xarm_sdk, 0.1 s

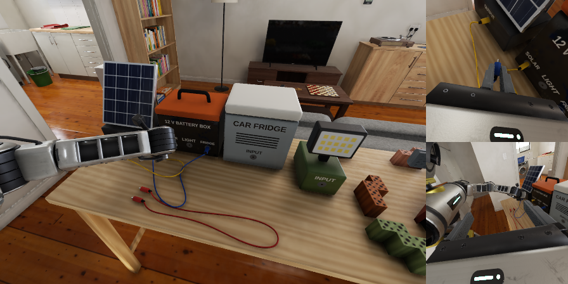R 263 -170 354, 10 99 -7, 99 -10 -5, 110. L 511 339 93, 48 57 -67, 77 -64 0, 13. Base. Camera 123 22 491, 76 20 -62, 25 -97 0
right.set_servo_cartesian([262.7, -169.9, 354.2, -144.6, -85.1, 48.8])
right.set_gripper_position(850)
left.set_servo_cartesian([510.5, 339.0, 92.7, 179.7, -48.0, 50.2])
left.set_gripper_position(101)
base.move(0.0, 0.0, 0.0)

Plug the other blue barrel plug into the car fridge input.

right.set_servo_cartesian([262.8, -170.0, 354.1, -144.7, -85.1, 48.9])
left.set_servo_cartesian([509.3, 295.1, 94.1, 179.7, -48.0, 41.2])
left.set_gripper_position(0)
base.move(-0.1, 0.0, 0.0)
